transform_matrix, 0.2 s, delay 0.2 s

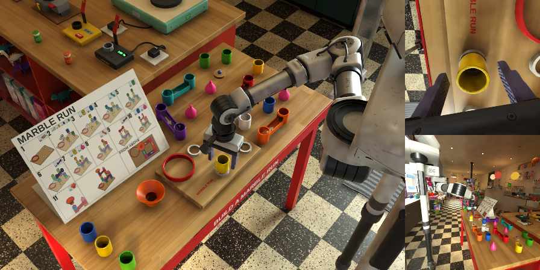R 581 -102 76, 0 0 -100, 100 0 0, 68. Base. Camera 239 679 1145, 31 -59 -74, -89 -46 0
matrix: -0.002 1.000 0.001 0.581 1.000 0.002 -0.001 -0.102 -0.001 0.001 -1.000 0.076; gripper: 0.068
base: 0.000 0.000 0.000

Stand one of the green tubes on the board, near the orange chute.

matrix: -0.100 0.995 0.002 0.602 0.995 0.100 -0.001 -0.012 -0.001 0.002 -1.000 0.105
